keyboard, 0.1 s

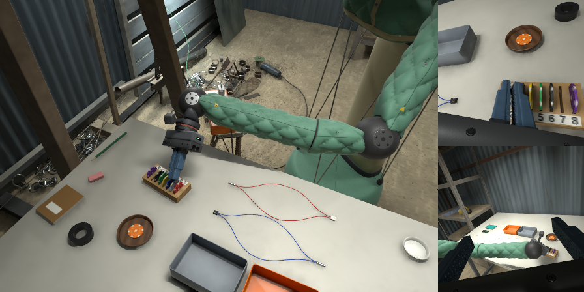R -61 236 1035, 13 7 -99, -99 1 -13, 110. L -114 670 552, -24 56 -80, -75 42 52, 5. Camera 735, 1 71 70, 100 -1 0

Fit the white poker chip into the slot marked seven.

L> f1 z3
